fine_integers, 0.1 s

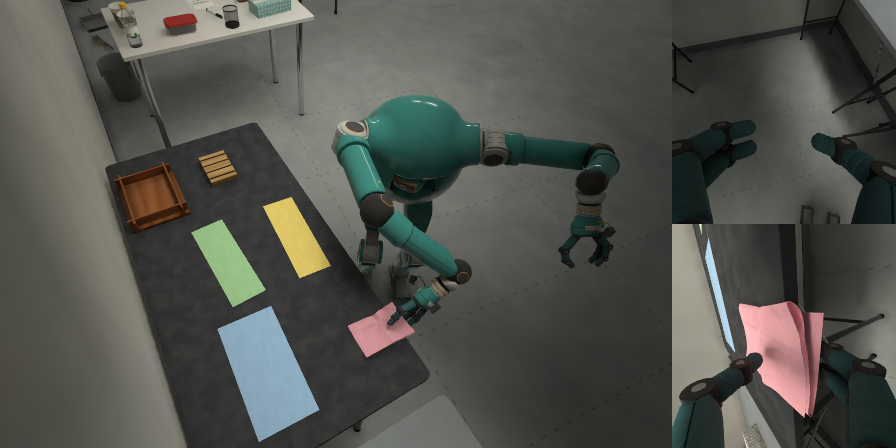R 605 -80 6, 41 -69 -59, -27 53 -81, 47, tips 0 -32 145, 12 32 147, -12 32 147. L 498 422 188, 57 12 -82, 20 -98 0, 56, tips 0 37 134, 12 -36 136, -12 -36 136. Base. Camera 1147 -297 1136, -62 2 -78, -2 100 4
60511,-8044,613,-6435,25177,-12619,4706,0,-3228,14527,1152,3186,14660,-1151,3189,14685,49777,42239,18816,-29224,-2968,-9291,5559,0,3667,13437,1151,-3632,13603,-1152,-3572,13569,0,0,0

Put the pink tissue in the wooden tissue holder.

60336,-7715,1297,-6486,25341,-12403,3718,0,-2728,14527,1152,2686,14660,-1152,2689,14684,49783,42229,18852,-29219,-2966,-9294,5562,0,3756,13425,1151,-3598,13544,-1152,-3592,13576,-4,-4,-1
